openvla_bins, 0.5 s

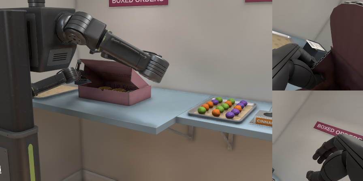R -154 -206 1570, -17 36 92, 8 -92 38, 24, tips 13 21 105, 17 57 105, 3 58 106, -10 58 102, -23 60 92. L -272 -94 1732, 71 8 70, 68 20 -71, 0, tips 13 -33 104, 18 -43 106, 5 -43 106, -11 -41 103, -23 -39 91. Base. Camera 1262, 0 -98 -22

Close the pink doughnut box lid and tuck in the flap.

109 135 145 106 146 105 76 128 128 128 128 128 128 128 128 128 128 128 128 128 128 128 128 128 128 128 128 128 0 128 128 128 128 128 128 128 128 128 128 128 128 128 128 128 128 128 128
